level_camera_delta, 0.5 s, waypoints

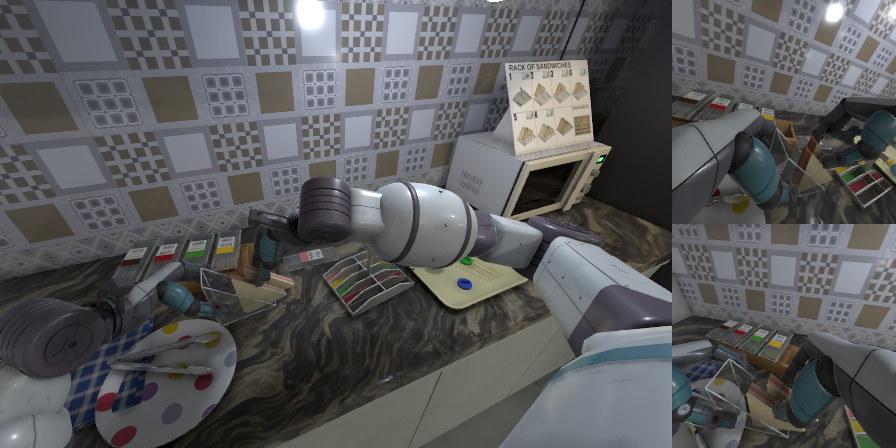R -166 415 423, -42 89 -17, -34 2 94, 15, tips 22 32 153, 23 80 154, 9 56 79. L -238 442 377, 70 66 29, 38 -1 -92, 51, tips 22 -21 153, 30 -93 155, 6 -93 155. Base. Head -34 35. Camera 595, 0 57 82, 100 0 0

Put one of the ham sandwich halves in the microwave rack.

R499500500500500500485t500505499i500497499m500500500 L500500500500500500485t504461490i500526494m500514497 B499500500
